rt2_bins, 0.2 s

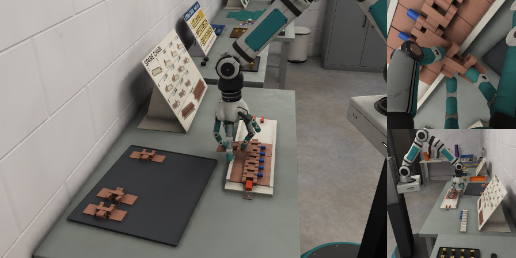R 526 -91 63, -9 10 -99, 77 -62 -13, 41, tips 0 -28 147, 102 -33 138, 17 24 147, -16 23 146, -101 -33 138. Base. Camera 764 912 703, -9 -86 -50, -99 11 -2

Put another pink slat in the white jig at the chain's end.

0 98 98 127 130 130 133 213 128 128 128 128 128 128 128 128 128 128 128 128 128 128 128 128 128 128
